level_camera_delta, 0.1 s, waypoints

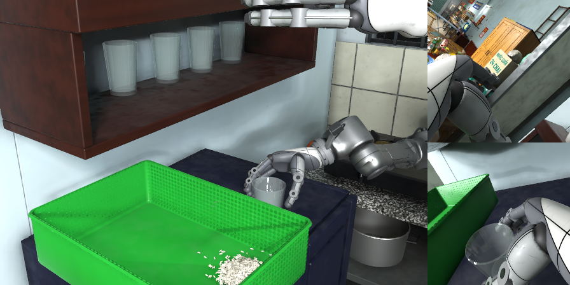R 122 480 884, -46 59 -66, -82 0 57, 80, tips 11 3 134, 25 99 136, 7 99 136, -11 98 132. L 79 34 504, -78 14 61, 63 13 77, 104, tips 9 10 133, 25 -112 135, 7 -113 135, -11 -113 131. Camera 539, 0 38 93, 100 0 0

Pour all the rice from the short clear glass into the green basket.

R519475529500499500523t499488499i500512499m499514499r500513500 L500500501500500500500
